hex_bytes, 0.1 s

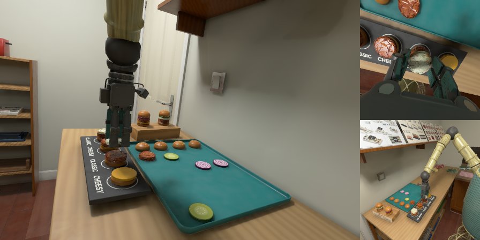R -150 178 509, 0 100 0, 48 0 -88, 53. Base. Camera 285, 3 21 98, 99 -14 0

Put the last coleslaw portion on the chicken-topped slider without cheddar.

7FF80180F80080080090C800800800
